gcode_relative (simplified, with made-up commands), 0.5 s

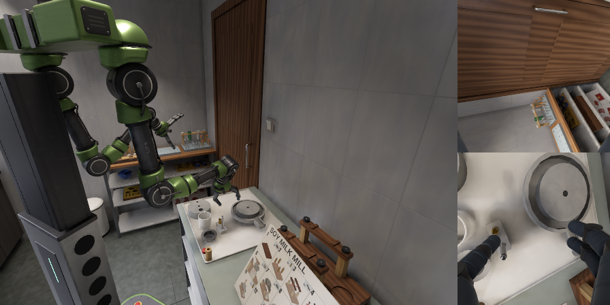R 471 -341 169, 39 -12 -91, 55 -76 33, 84, tips 0 -51 146, 12 50 147, -12 50 147. L 599 58 461, 90 -28 -33, -30 14 -94, 126, tips 0 103 127, 12 -102 129, -12 -102 129. Base. Camera -381 -786 805, 83 43 -36, 46 -89 -1

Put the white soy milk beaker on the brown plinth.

T1 G91 G1 X-48.4 Y87.2 Z-37.0 A11.7 B10.1 C-14.9 S83.9
T2 G91 G1 X-0.1 Y0.3 Z0.0
